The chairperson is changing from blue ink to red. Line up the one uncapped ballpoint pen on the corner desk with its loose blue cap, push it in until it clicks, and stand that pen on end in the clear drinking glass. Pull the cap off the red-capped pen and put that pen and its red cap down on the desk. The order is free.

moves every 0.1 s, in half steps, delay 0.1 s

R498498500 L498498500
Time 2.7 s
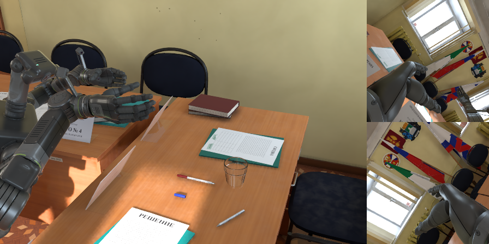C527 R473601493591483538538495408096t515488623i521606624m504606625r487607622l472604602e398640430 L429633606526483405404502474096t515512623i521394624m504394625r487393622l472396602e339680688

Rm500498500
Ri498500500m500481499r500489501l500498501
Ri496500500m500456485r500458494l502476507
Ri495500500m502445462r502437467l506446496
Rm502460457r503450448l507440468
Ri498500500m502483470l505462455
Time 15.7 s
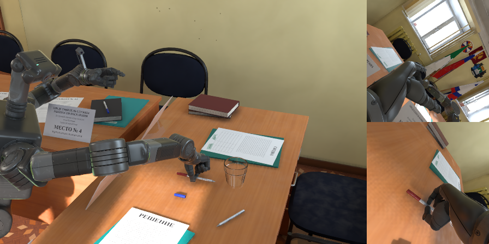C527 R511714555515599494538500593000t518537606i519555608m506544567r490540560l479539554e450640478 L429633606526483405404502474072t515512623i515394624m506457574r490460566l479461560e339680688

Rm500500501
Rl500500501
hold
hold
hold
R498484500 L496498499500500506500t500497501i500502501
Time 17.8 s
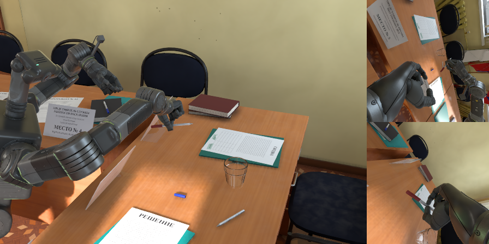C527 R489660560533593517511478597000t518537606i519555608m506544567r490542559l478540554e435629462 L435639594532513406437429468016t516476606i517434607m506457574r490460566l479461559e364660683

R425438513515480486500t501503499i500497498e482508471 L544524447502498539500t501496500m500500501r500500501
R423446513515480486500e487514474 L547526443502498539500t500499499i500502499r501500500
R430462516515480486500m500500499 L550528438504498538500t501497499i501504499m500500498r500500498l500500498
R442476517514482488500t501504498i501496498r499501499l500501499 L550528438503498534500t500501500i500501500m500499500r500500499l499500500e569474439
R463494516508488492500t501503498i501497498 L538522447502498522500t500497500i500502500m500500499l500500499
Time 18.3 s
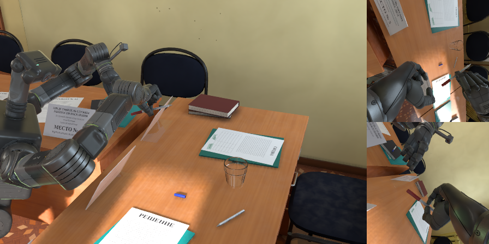C527 R472648564540585534492466594000t518537606i519555608m506544566r490542559l478540554e431631455 L447646580526525407464413466011t517472606i518437607m506456573r490460565l479461559e383653671

R479506514503494497500 L525514461t500500501i499498501m500500501r500500501l500500501
R490508511t500503499 L509506479
R495502505500498500500r500499500l501499500 Li500498500m500500501
hold
hold
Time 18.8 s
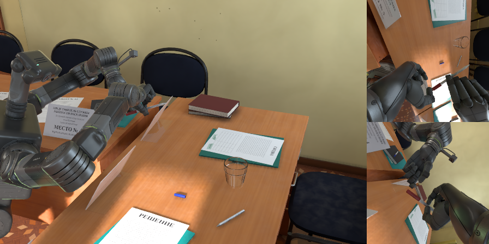C527 R469648567540583538487464592000t518537606i519555607m506544566r490542558l478541553e431631454 L452649573525527407470411466011t517472607i518435608m506456574r490460566l478461560e390651663

R498498500 L498498500
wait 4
R497498503 L494496501
hold
R497498503
hold
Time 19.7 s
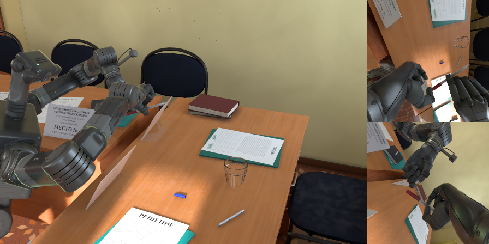C527 R469648567540583538487464592000t518537606i519555607m506544566r490541558l478540553e431631454 L452649573525527407470411466011t517472607i518434608m506456574r490460566l478461560e390651663

hold
L499500488499496502500
L501504473497492503500
L505506462497492503500
L507506461499494502500
L506506466498496500500
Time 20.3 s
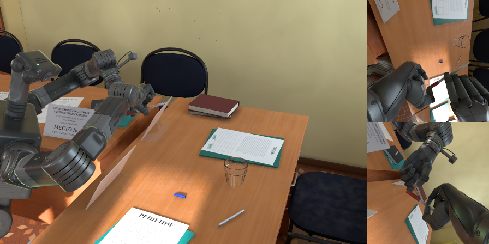C527 R469648567540583538487464592000t518537606i519555607m506544566r490541558l478540553e431631454 L452650568528527408473410466012t517472607i518434608m506456574r490460566l478461560e392650661

L506506474
L503504487
hold
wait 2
Lt500495500i500505500
hold
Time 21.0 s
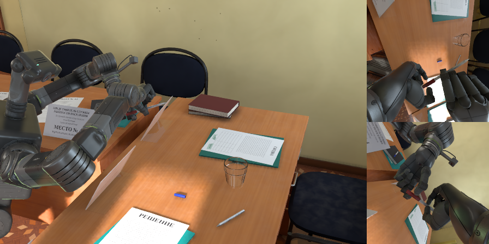C527 R469648567540583538487464592000t518537606i519555607m506544566r490541558l478540553e431631454 L454652563530526408474410466012t517472607i518434608m506456574r490460566l478461560e395650657

Li500505500
Lt500498500i501505500
Li501505500
Lt500498500i501505500
Lt500497500i500505500
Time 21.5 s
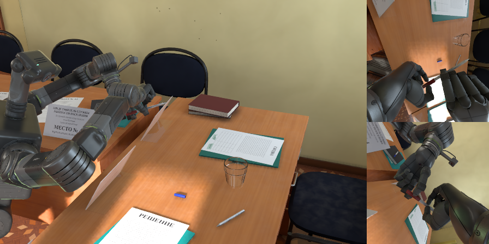C527 R469648567540583538487464592000t518537606i519555607m506544566r490541558l478540553e431631454 L454652563530526408474410466002t517467607i519442608m506456574r490460566l478461560e395650657

Lt500500499i500501500
Lt500498498i500503498m500500499r500500499l501500499
Lt501494496i501506496m500500497r500500497l501500497
Lt501491495i502508494
Lt501492496i502508495m500500497r500500497l501500497
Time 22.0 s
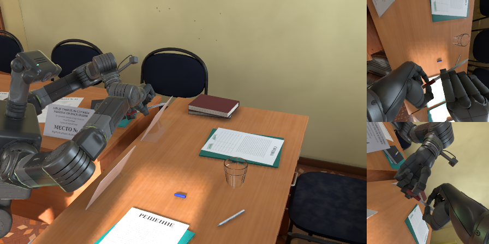C527 R469648567540583539487464592000t518537606i519555607m506544566r490541558l478540553e431631454 L454652563530526408474410466000t517465606i519445608m506456573r490460565l479461558e395650657

Lt501491496i502509495m500500497r500500497l501499497
Lm500500497r500500497
Lm500500497r500500497l500500498
Lm500500497r500499497l500500498
hold
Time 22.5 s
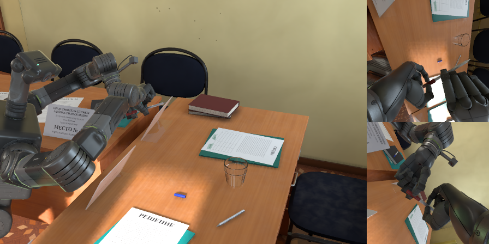C527 R469648567540583539487464592000t518537606i519555607m506544566r490541558l478540553e431631454 L454652563530526408474410466000t518465606i521445608m506456568r490460560l479460554e395650657

Rt502504498 L496496501t500490495i500511494m500500497r500499498l500499498
R500498502t502506497i501495497m500500499r500501499 L492498500t501487493i501513492
R505496503m500500498l500501499 L487498499m500499498r499499499l500499499
R509496502t501508497i501493497r500501498 L485500498r499499499l500499499
R511494501t500509496i500492496l500501499 L481502499m500499499
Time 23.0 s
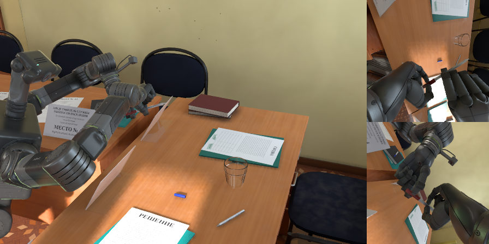C527 R469648567540583538487464592000t520537606i520555607m506544564r490542558l478541552e431631454 L453652563530526408474410466000t518465606i519445608m506456564r490459557l479459552e395650658

R515492502t500510495i501490495m500501499l500500499 L477504498
R513492503t500509495i501491494r500501499l500500499 L477504500r500498499
R507494502t501505497i501494496 L484502500
hold
L496498501
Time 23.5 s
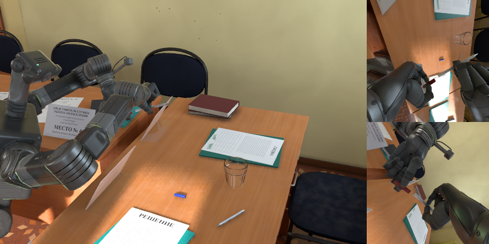C527 R472647567540583538487464592000t519537606i519555608m506545563r490543556l478542551e432631456 L449653562530526408474410466000t518465606i519445608m506455563r490457556l478458551e394650659

Rt500506497
hold
R495490497 L494498510502500500500
R491480490500502498500 L490494527506502500500
R499476480499506494500 L487494545512504499500
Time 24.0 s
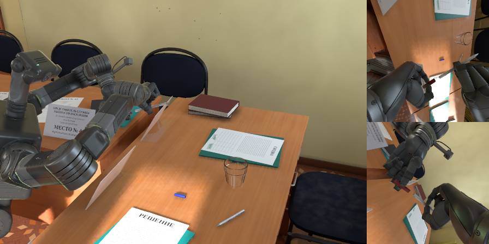C527 R472647567540583538487464592000t519537606i520555608m506545563r490543556l478542551e432631455 L449653563530527408474410465000t518465606i519445608m506455563r490457556l478458551e394650659

R516486467496510491500 L488498557522508498500
R538508462492514492500 L492508556532512498500
R555534465488516495500e503512495 L499516552537512499500e488474503
R563554474489516497500 L503522545539514498500
R563564482490516501500 L504526538538514496500
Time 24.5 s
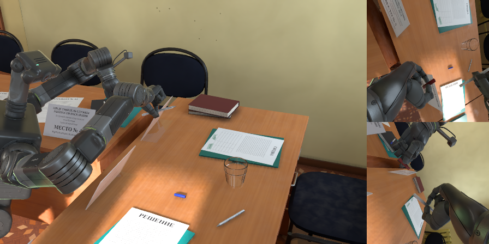C527 R481649559548583529494470595000t519537606i520555608m506545563r490543556l478542551e429632453 L447656576523547415469420448000t518465606i519445608m506455563r490457556l478458551e390647663

R561566487489516505500 L505532534538514496500
R557568490490516509500 L505536530538512496500
R556574492490516511500 L507540527538512496500
R554576492488514511500e528506530 L508542525538512496500
R550578493489514513500e531508533 L508548523539512498500
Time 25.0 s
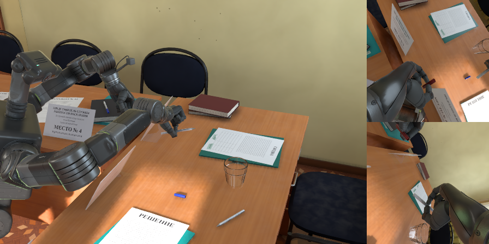C527 R496667555545588516509478597000t519537606i520555608m506545563r490543556l478542551e433633456 L449666585516572432460442429000t518465606i519445608m506455563r490457556l478458551e390643661

R547578496489514515500e534510537 L509550520539512498500
R545580497489514515500e533508541 L509554518538514496500
R541582500488514518500e536514544 L508560516538514496500
R537586499488512518500t500507497i501492496e537518546 L508568516538514496500
R533586500490512517500t500506497i501493496e534520543 L510570514538512496500
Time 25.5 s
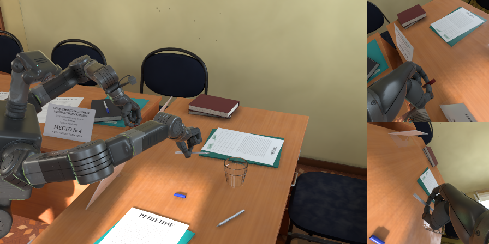C527 R506686553535594503521489597000t519537606i520555608m506545563r490543556l478542551e441635465 L452679590511588454451465420000t518465606i519445608m506455563r490457556l478458551e393642657

R525582500491510515500e532520544 L509580512538512496500
R519572501493508512500i500494496e528524536 L509590510538512496500
R513560501494506508500 L509594510534512497500
R508548500497504505500 L506586509528510497500i503514491
R502538501 L503572503518506497500e520528482
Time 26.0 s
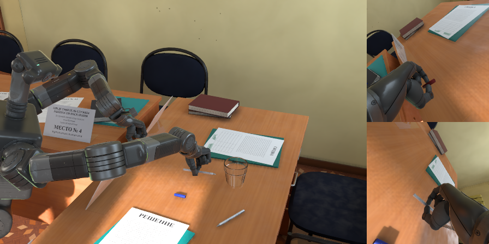C527 R513707553522597494530499595000t519537606i519555608m506545563r490543556l478542551e448640474 L455702594510598486441494419000t518465606i519445608m506455563r490457556l478458551e399646651

R500536500 L500558502510502498500e515522486
R500534502 L500546502504500499500
R498530500 L499540502
R498520500 L498528500
R498508500 L496514501
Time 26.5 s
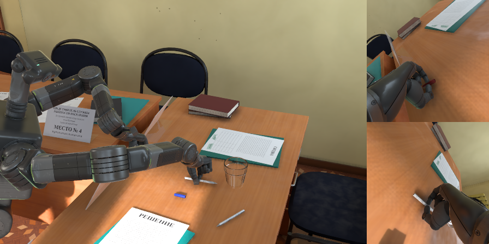C527 R513716553522597494530499595000t519537606i519555608m506545563r490543556l478542551e450644476 L456716595510599492440500420000t518465606i519445608m506455563r490457556l478458551e402652649

R498500500
hold
hold
R498500500498500500500t500503499i500497498 Lt500493497i501507496
Rt500501500i500499500 Lt500499500i500501500
Rt500499500i500501500 Lt500501500i500499500
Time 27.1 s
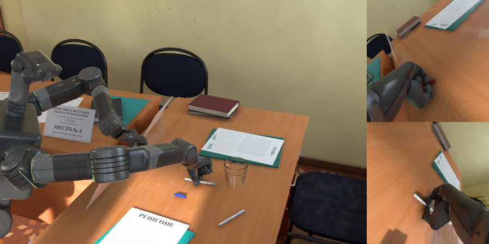C527 R513716553522597494530500595000t519537606i519555608m506545563r490543556l478542551e450644476 L455717595511599492440500420000t518465606i519445608m506455563r490457556l478458551e402653648

Rt500498500i500502500 Lt500502500i500498500
Rt500497500i500503500 Lt500503500i500497500
Rt500497501i500504501 Lt501504501i500497500
Rt500491501i499511501m500499504r500498503l501499503 Lt500509501i499490500m500501504r500502504l500501503
Rt499489502i498512501m500498507r500499503 Lt500509502i499489500m500500506r500501503
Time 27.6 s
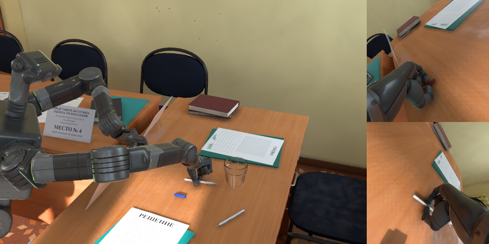C527 R514717553522597493530500595002t519534606i519557607m506545563r490543556l478542551e450644476 L455717595510599492440500420004t518468606i519442608m506455563r490457556l478458551e402653649

Rt498490501i498511500m500498507r500498506l501498506 Lt499508501i498492500m500500506r500502507l501502506
Rt498494500i498507500m500500506r500499504l500499503 Lt499504500i499499500m500500506
Rt499500500i499501500m500500505r500499506l501499505 L498498500i500502500m500501505r500500504l500500503
Rt500505498i500495499m500500502l501500502 Lm500501504r500500502l500500502
Rt501512496i502489497m500500498r500500499l501500500 Lt499500500r500501503l500500502
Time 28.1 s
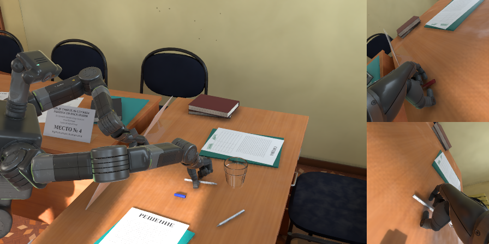C527 R514717553522597493530500595018t517524607i517570607m506544572r490541562l478539557e450644476 L455717595510599492440500420017t517476607i517433608m506456571r490459563l479461557e402653649

Rt501515495i502486495m500500497l501500497 Lt500498499i500502499r500501502
Ri502490496m500500497 Lt500493498i501507497m500500498r500500499l501500499
R496494501t500494503i499506503m500500502r500500502l500500502 Lt501489497i502510496m500500497r500500497l501500497
Rt499490504i498509505m500500502r500499503l500500502 Lt501489497i502509496m500500497r500500497
Ri498509504m500500502r500500502 Lt500501502i499494503m500500502r500500502l500500502
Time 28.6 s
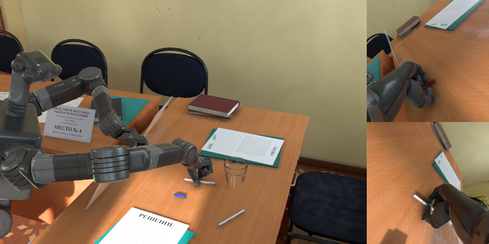C527 R514717553522597493530500595000t518537603i519558604m506543571r490541563l479539557e450644476 L455717595510599492440500420007t517470605i519440605m506457572r490460564l479461558e402653649

R498490500500498500500t500496501i499503501m500500502r500500502l500500502 L498492500i498491504m500500502r500500502l500500502
R498478499500496500500 L498486500t500506502i498492503m500500502r500500502
R495468495499488496500t500501500l500500501 L498474500m500500501r500500501l500500501
R492464494498474492500t500501500i500499500 L496464501500500498500t500501500
R492466492498464490500 L494452501501500496500
